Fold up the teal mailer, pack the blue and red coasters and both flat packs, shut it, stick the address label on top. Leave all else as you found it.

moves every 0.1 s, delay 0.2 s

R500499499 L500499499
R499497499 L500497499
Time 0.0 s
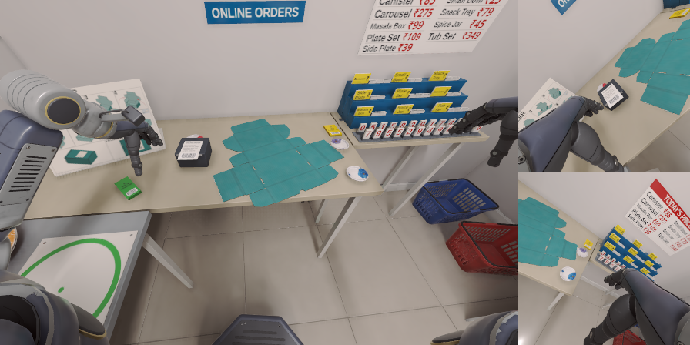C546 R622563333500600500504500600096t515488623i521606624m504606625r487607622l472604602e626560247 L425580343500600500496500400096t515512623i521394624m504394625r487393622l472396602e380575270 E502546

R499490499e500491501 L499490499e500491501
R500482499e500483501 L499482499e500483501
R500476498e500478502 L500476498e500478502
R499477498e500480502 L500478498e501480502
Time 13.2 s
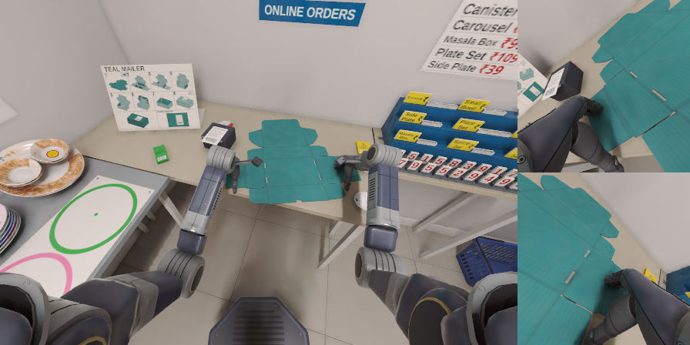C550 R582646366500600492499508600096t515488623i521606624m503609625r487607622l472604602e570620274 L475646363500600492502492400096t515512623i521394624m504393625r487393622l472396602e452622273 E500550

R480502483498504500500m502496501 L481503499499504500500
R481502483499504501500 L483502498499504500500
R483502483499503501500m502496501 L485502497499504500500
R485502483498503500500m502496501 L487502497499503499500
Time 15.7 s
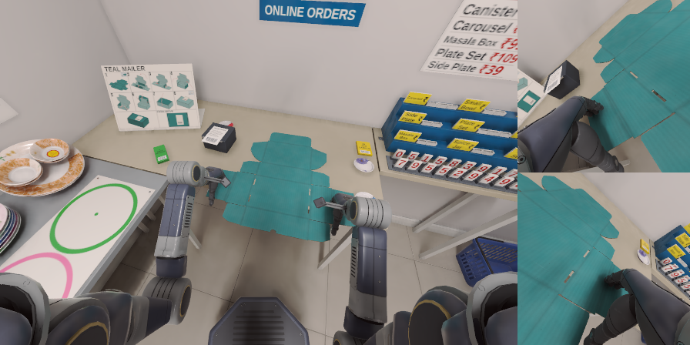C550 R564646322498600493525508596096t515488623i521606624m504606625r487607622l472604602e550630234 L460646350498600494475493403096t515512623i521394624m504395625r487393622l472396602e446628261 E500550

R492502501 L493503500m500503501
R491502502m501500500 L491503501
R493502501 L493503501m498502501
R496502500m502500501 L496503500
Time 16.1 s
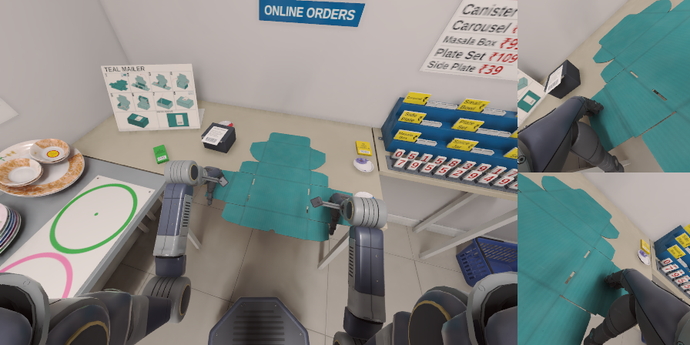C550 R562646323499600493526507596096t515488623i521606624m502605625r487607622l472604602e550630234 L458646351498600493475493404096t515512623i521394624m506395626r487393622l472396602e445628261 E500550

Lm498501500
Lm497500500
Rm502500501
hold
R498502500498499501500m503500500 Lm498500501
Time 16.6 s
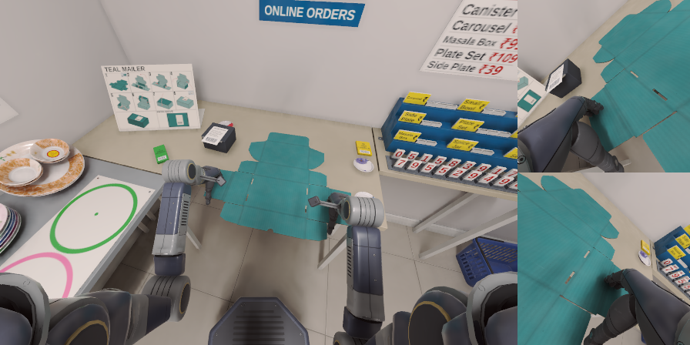C550 R561646324499600493526507596096t515488623i521606624m503606625r487607622l472604602e550630234 L456646351498600493474493404096t515512623i521394624m505395625r487393622l472396602e445627262 E500550

Lm498499501
Rm503501500
Rt500502501i500498501m502498501r500498500l500498501 L500502498m498499500
R508490504499497501500t500510501i500490501m500489500r500489500l500492504 L510493496498498501500m498498500
R519475512498495502500t500512501i500489501m500488500r500488500l500492504 L524481494497497501500
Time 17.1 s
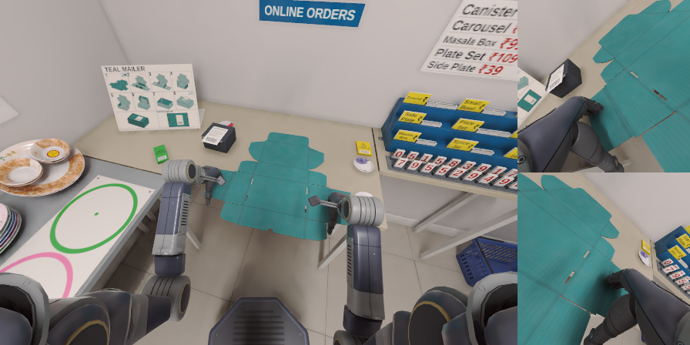C550 R561646324499600492526508596096t515488623i521606624m504606625r487607622l472604602e550630235 L456646351498600493474493404096t515512623i521394624m504395626r487393622l472396602e445627262 E500550

R519469525t500513501i500488500m499489500r500489500 L536481490499500500500m501500500
R509472537500499500500i500489500m500488500r500488500l501494503 L543491484502503499500
R502474542501500500500i500489500m500488500r500488500l501487503 L545497480503505499500
R499475543502500500500t500503498i500496500m500494500r500495500l500489502 L544498480504506499500
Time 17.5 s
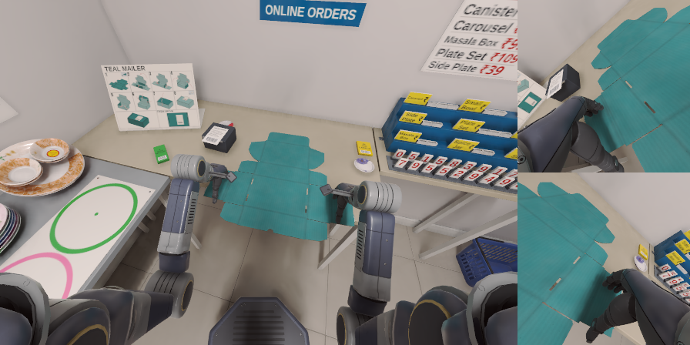C550 R566639327498600491522509597082t515497624i521595626m504595625r488595622l472597606e556630247 L464641349498600491477491403096t515512623i521394624m502393626r487393622l472396602e447627263 E500550

R500476544t500508499i500496500m500495500r500495500l500493501 L544499481504506498500
R500476544t500499500i500499500m500499500l500498500 L544499482503505498500
R500475544502500500500t500509500i500492499m500495499 L543500482503505499500
R500476544t500505500i500498500m500499500 L542500483504505499500
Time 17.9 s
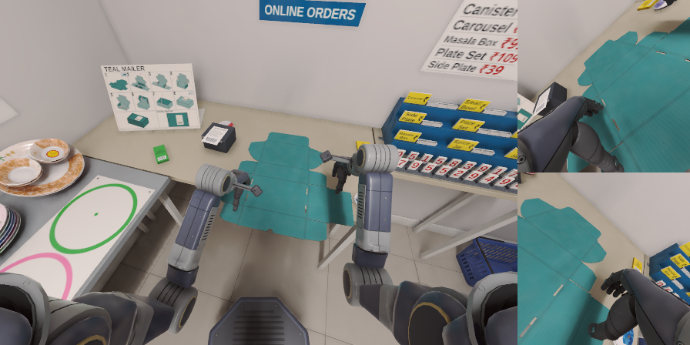C550 R567627349498600492522509597061t515507624i521584626m504583625r488584622l472584609e563624269 L486639340499600497468497405096t515512623i521394624m503394626r487393622l472396602e449628258 E500550

R499477544502500499500t500513499i500495500m500497500 L528506488503504499500
R497478544t500501500i500502500m500501500 L509515494
R496481542t500498500 L500518497502500499500
R496484539m500501500 L498515498505500498500
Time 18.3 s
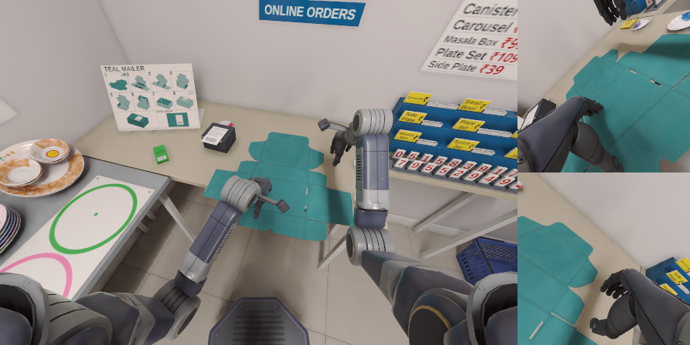C550 R567616370498600493522507597049t515515624i521579625m504580625r488581622l473583609e566612287 L503640334500600502461502408096t515512623i521394624m504394626r487393622l472396602e450629256 E500550

R497487532 L498511497510500497500
R498491525 L498507495515500496500
R498498522 L498505494517500496500
R499505522500500500500 L498505495518500496500
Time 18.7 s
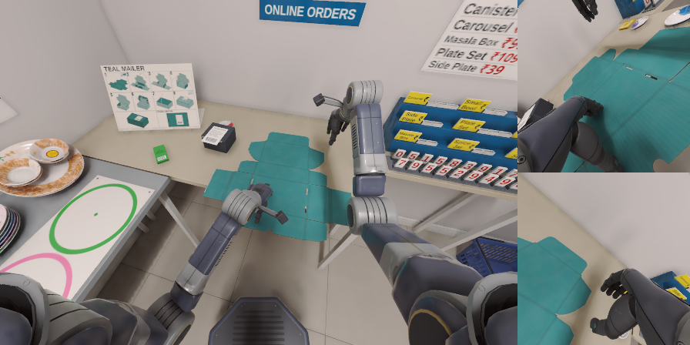C550 R566609387498600493522507597052t515514624i521580625m504580625r488581622l473583609e565598300 L503647333503599510461510408096t515513623i521394624m504394626r487393622l472396602e447630247 E500550

R500511522499500500500 L498506496516500496500
R500515522498500501500 L499506497514500497500
R501521518495500502500 L499504498510500498500
R502527512491500502500
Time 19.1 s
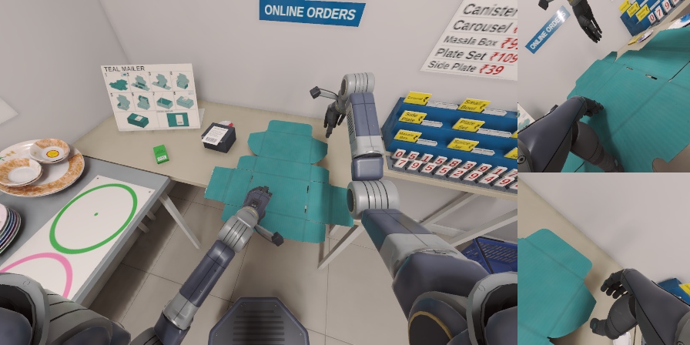C550 R566611398498600492521508597052t515513624i521580625m504580625r488581622l473583609e564590305 L503649332509593535463536414096t515512623i521394624m504394626r487393622l472396602e442630232 E500550

R500525504491500502500
R499517497492500501500
R497511486492500501500
R495507478492500502500
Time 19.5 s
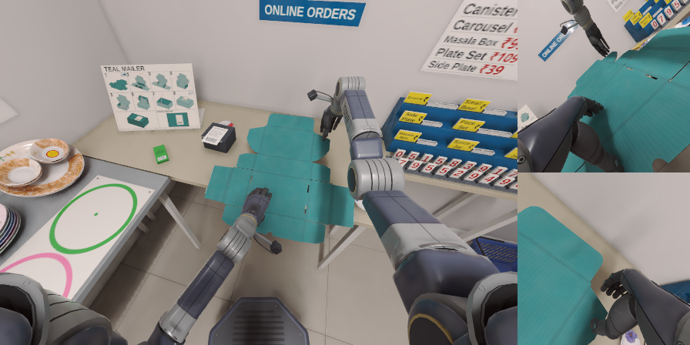C550 R566621403495598480521521596052t515513624i521580625m504580625r488581622l473583609e562578311 L503650332510590543463543418096t515513623i521394624m504394626r487393622l472396602e441629227 E500550

R496504480 L500498500495500501500
R498499489498500500500 L500497502488500503500
R499497495 L501495503485500504500
R499495496 L501495503484500504500
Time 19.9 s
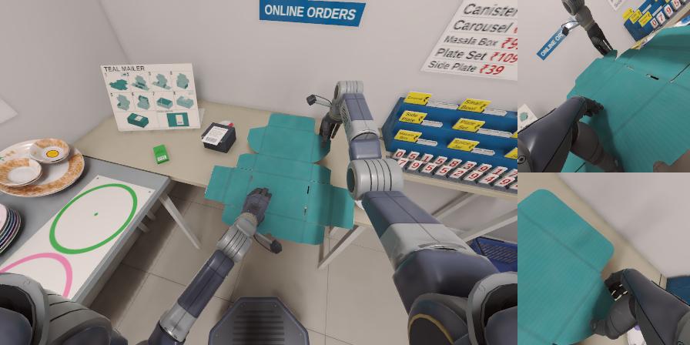C550 R564625396493595470520531593052t515513624i521581625m504580625r488581622l473583609e562580310 L503650332510591540463540416096t515513623i521394624m504394626r487393622l472396602e441630229 E500550

R498493493 L501495503483500504500
R498490489502500500500 L500495503483500504500
R498489488 L500495502484500504500
R498490488502500500500 L500496502484500505500
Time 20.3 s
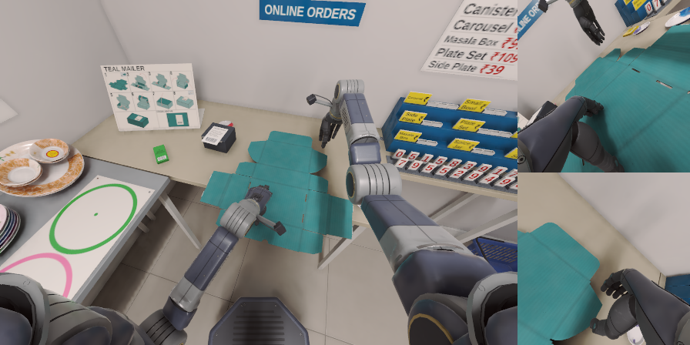C550 R564623395493595469520532593052t515513624i521581625m504580625r488581622l473583609e562582309 L503649333504598519462520410096t515513623i521394624m504394626r487393622l472396602e446630243 E500550

R498493492 L500501501489500504500
R498497496 L500510499494500502500m501501500
L499516498
L498521497496500501500
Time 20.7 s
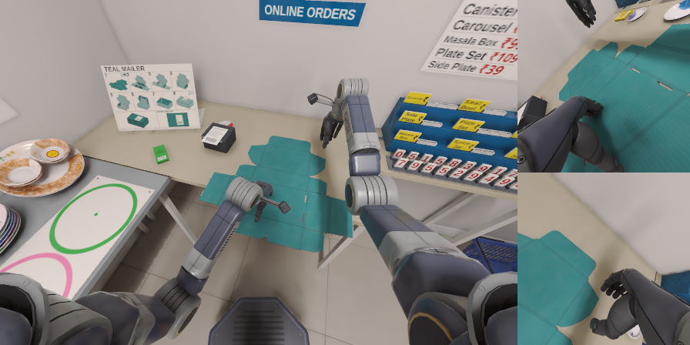C550 R563619390493596472520528594052t515513624i521581625m504580625r488581622l473583609e563589306 L503646334498600496461495408096t515513623i521394624m504394625r487393622l472396602e450628257 E500550

L498521497m501499502
Lm501499503
Lm501500503
hold
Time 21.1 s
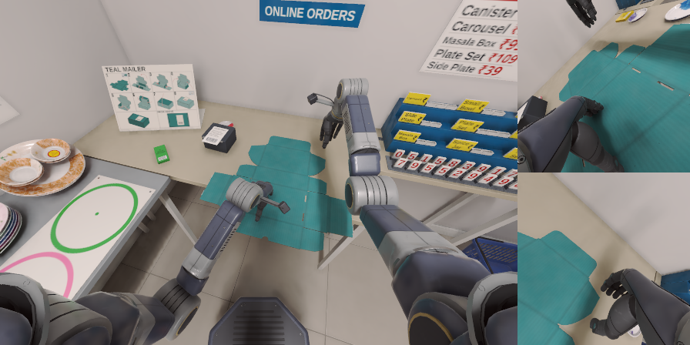C550 R563619391493596472520529594052t515513624i521581625m504580625r488581622l473583609e563589308 L504647336499600498461498408096t515513623i521394624m504395623r487393622l472396602e450629258 E500550

Lm501498504
hold
R501500501 Lm500497504
R501501502 Lm500495504
Lm500495503
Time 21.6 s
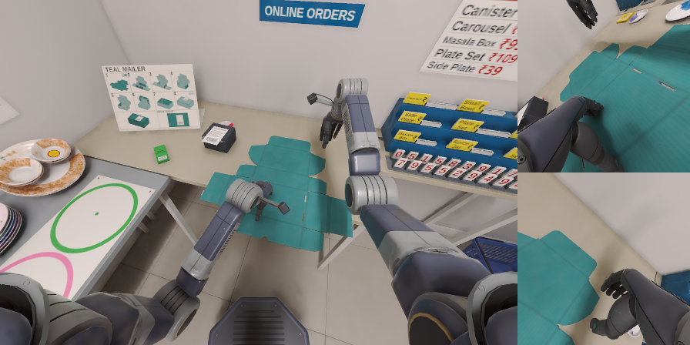C550 R563619391493596472520529594052t515513624i521581625m504580625r488581622l473583609e563588308 L504647336500600499461499408096t515513623i521394624m504397624r487393622l472396602e450629257 E500550

Lm500494503
Lm500493502
hold
R501502497501499500500 Lm500492501
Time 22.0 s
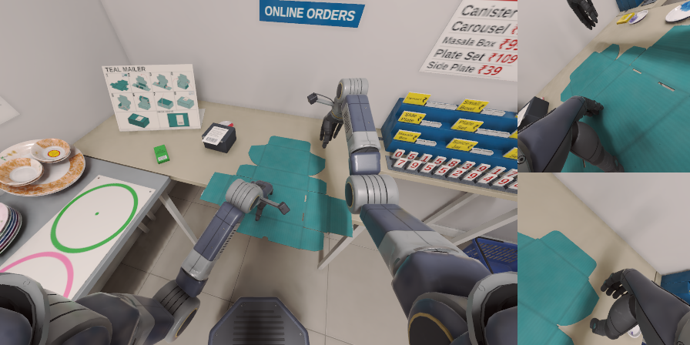C550 R563619391493596472520529594052t515513624i521581625m504580625r488581622l473583609e563588308 L504647336500600500461500408096t515512623i521394624m504396626r487393622l472396602e450629257 E500550

R503506482503494500500
R505509468506489500500e512542471 Lm500491500
R506510460507487501500
R506511457508486501500
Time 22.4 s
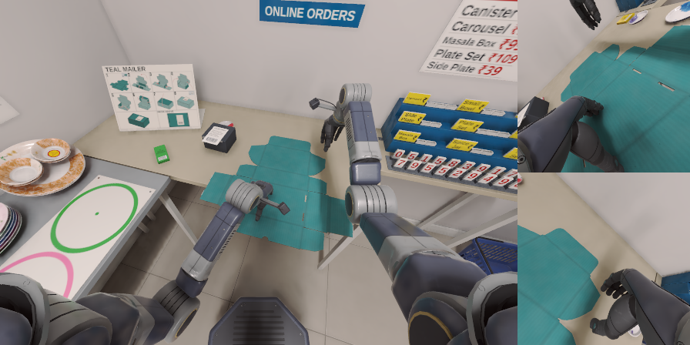C550 R564620387494597475517526595052t515513624i521581625m504580625r488581622l473583609e564594305 L504647336500600500461500408096t515512623i521394624m504396626r487393622l472396602e450629257 E500550

R506512455508486501500 L499521497m501491500
R506512455507485501500 Lm501490500
R506512456507485501500
R506512456508485501500 Lm501490500
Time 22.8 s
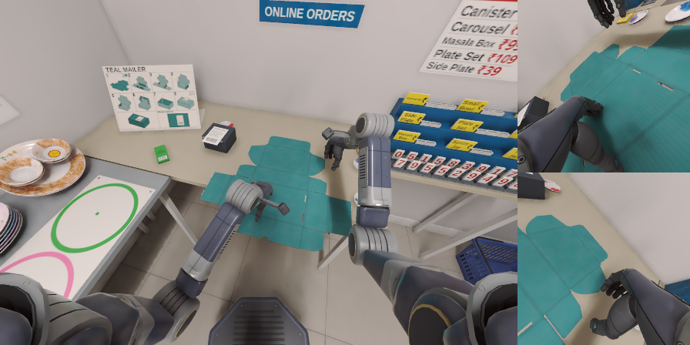C550 R567625366498599488494512599052t515513624i521581625m504580625r488581622l473583609e568613287 L504647336500600500461500408096t515512623i521394624m504395626r487393622l472396602e450629257 E500550

R506512456508485501500 Lm501490499
R506513456507485501500t500503500i500497500m500498500r500497500l500498500
R506513460505485500500t500505500i500498500m500499500
R504512465503486500500t500502500m500499500r500498500l500499500
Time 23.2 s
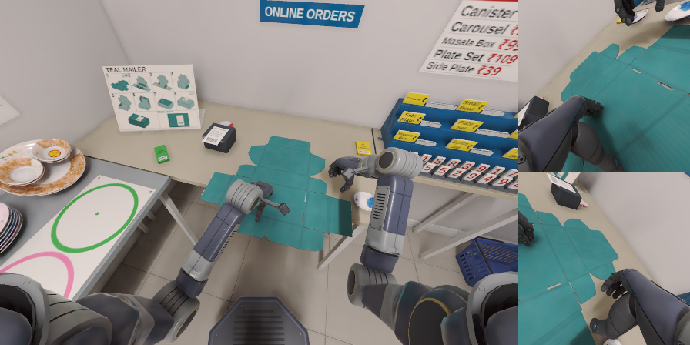C550 R569630346498600501471498596052t515513624i521580625m504580625r488581622l473582609e565625267 L504647336500600500462500408096t515512623i521394624m504394625r487393622l472396602e450629257 E500550

R500511475499486498500t500505500i500497500m500498500l500499500
R498511485494486496500t500499500i500499500m500499500
R496511491491486495500m500499500 Lm501491501
R496511492491486495500
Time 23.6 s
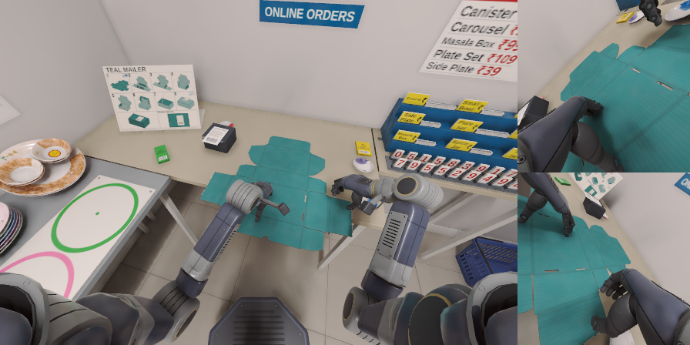C550 R570634332500600504451497587044t515518624i521577625m504578625r488578622l473581609e561629254 L504647336499600499462499408096t515512623i521394624m504393624r487393622l472396602e450629257 E500550

R496512493493488496500
R497514495494491497500
R498517497496494498500
R499519501 Lm502490500
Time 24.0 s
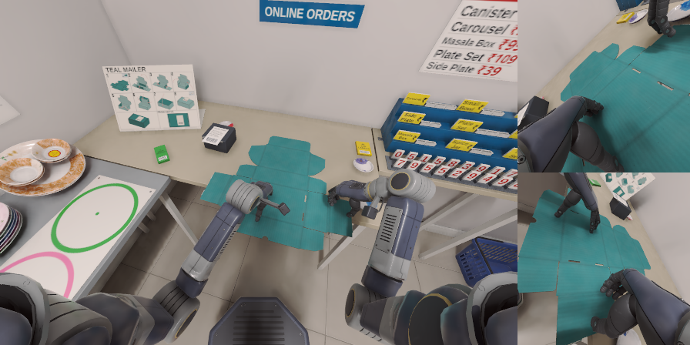C550 R569638327507600494437509577047t515516624i521578625m504578625r488578622l473580609e562629256 L504647336500600500462499408096t515512623i521394624m504394625r487393622l472396602e450629257 E500550

R500514502
hold
R501502502
Lm501490501
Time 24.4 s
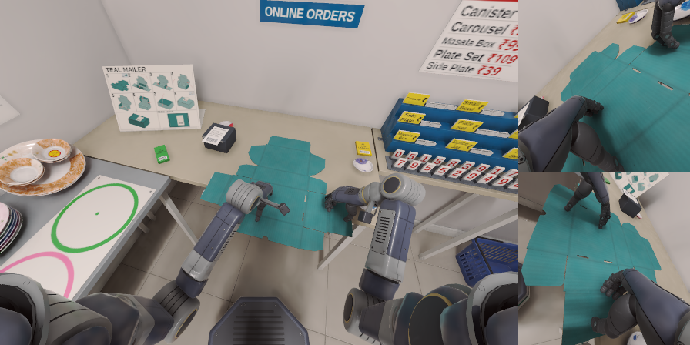C550 R568645326509599491433513573047t515516624i521578625m504578625r488578622l473580609e561629254 L504647336499600500462499408096t515512623i521394624m504394625r487393622l472396602e450629257 E500550

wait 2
R500502503 Lm501489500
R500503505
hold
R501501503 Lm501489499
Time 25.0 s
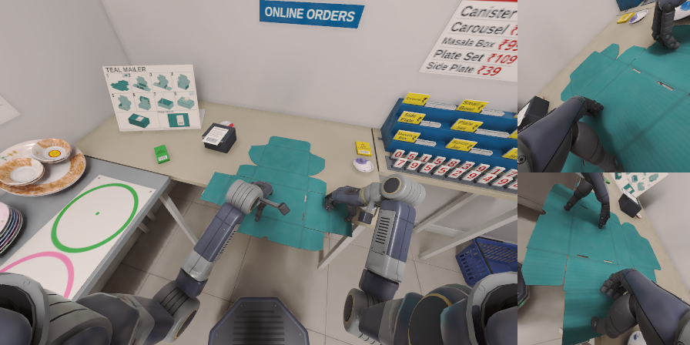C550 R568645326509599491433512573047t515516624i521578625m504578625r488578622l473580609e561629254 L504647336500600500462500408096t515512623i521394624m504394626r487393622l472396602e450629257 E500550

hold
hold
R500503502 L500517499492500503500
R500507502 L500506501495500501500
R501510502 L500499502498501500500
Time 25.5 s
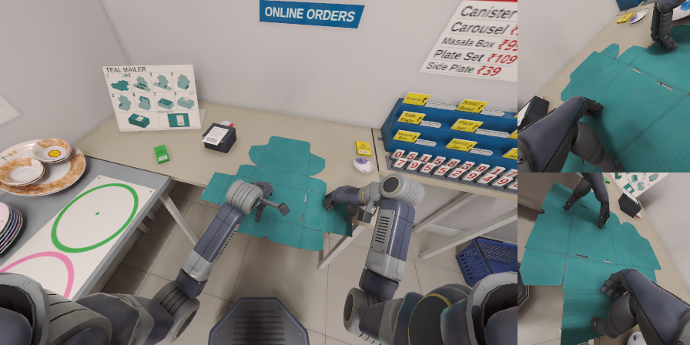C550 R568645327509599491433512573047t515516624i521578625m504578625r488578622l473580609e561629254 L504647336500600500462500408096t515512623i521394624m504393625r487393622l472396602e450629257 E500550

R501508501 L500499502m501496499
R502506499i499503501m500502501 L501502500499500500500m500505500
R502504498i499504501m500503501 L501503500m499508501
R502503502i499505501m500503501 L501503502m499509501
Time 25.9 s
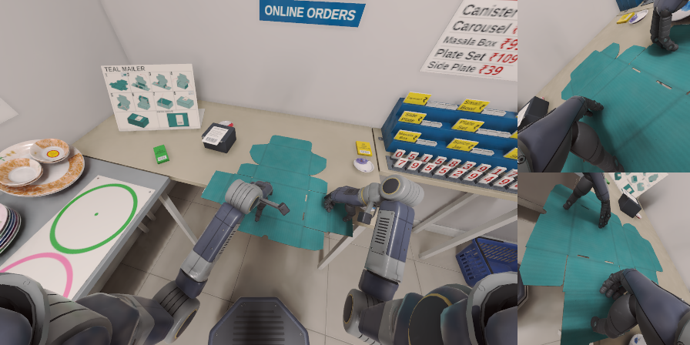C550 R568646326508599492432511573044t515516624i522574624m504575624r488578622l473580609e561629252 L504647335500600499461499408096t515512623i521394624m505383625r487393622l472396602e450629256 E500550

R504504511i499505501m500503501 L502503510m499509501
R506504519 L504504517m499509501
R506504522i499505501m499503501 L504505521m499505501
R505505520i499505501 L504505520
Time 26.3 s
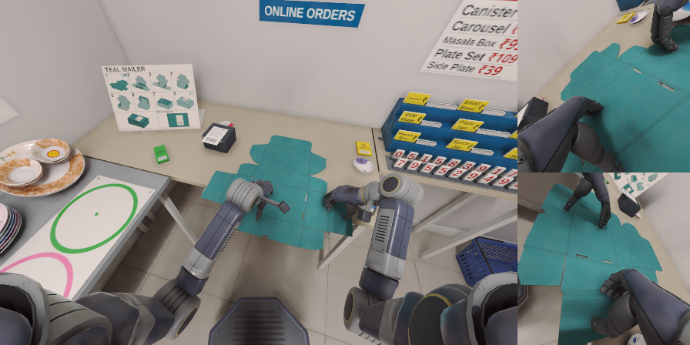C550 R568646327508599492432512573045t515516624i521575625m504577625r488578622l473580609e561629254 L504647337500600500461500408096t515512623i521394624m504389625r487393622l472396602e451628258 E500550

R503505512i499506501 L502506511m499497501
L500506503m499494500
Lm499492500
Lm499491500
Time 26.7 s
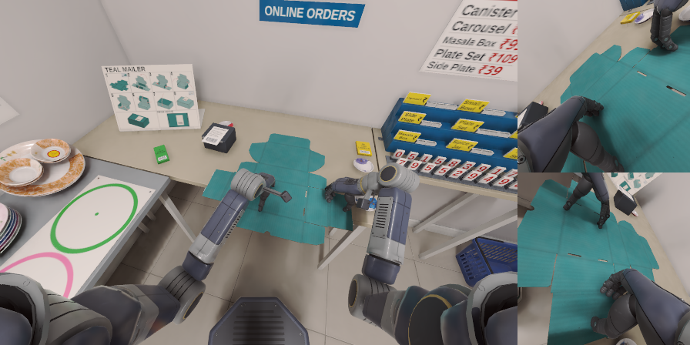C550 R571646336508599492432511573046t515516624i521576625m504578625r488578622l473580609e565627260 L506647345500600500461500408096t515512623i521394624m504401625r487393622l472396602e453627264 E500550

Ri500507501 Lm499490500
Lm500490500
R501505501m501502501 L499505502m500490500
R501505504i500508500m501502500 L500505505
